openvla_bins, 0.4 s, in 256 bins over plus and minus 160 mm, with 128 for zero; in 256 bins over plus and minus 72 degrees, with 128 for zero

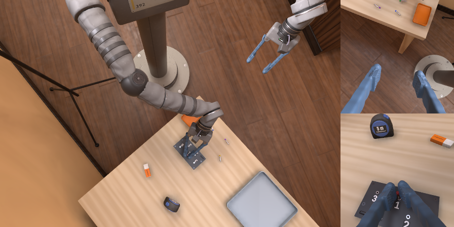R 83 193 991, -35 79 50, -90 -43 6, 5. L 353 -199 847, -25 47 85, -80 -59 9, 60. Camera 1053, 0 -15 -99

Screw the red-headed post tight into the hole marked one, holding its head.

128 128 128 127 128 125 37 128 128 128 128 128 128 123
